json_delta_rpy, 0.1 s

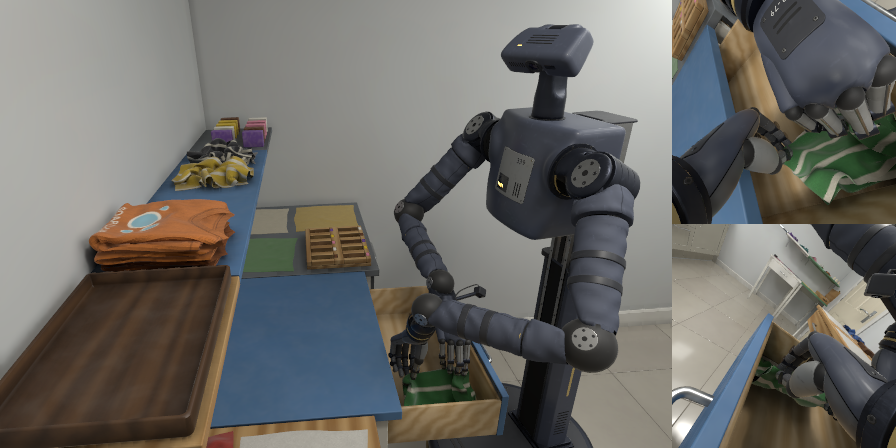R 302 155 750, 4 33 -94, 17 93 33, 0, tips 15 44 122, 18 58 125, 4 54 125, -13 50 122, -27 51 109. L 423 140 749, 14 27 -95, 4 96 28, 0, tips 16 -42 123, 20 -56 125, 4 -54 125, -13 -50 121, -28 -51 109. Base. Camera 795 971 1556, -20 -89 -41, -97 23 -2

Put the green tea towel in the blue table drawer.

{"right": {"position": {"x": -1.2, "y": -7.6, "z": -8.8}, "rotation": {"roll": 0.5, "pitch": -0.1, "yaw": 0.0}}, "left": {"position": {"x": -1.3, "y": -7.5, "z": -8.6}, "rotation": {"roll": 0.5, "pitch": 0.1, "yaw": 0.3}}}
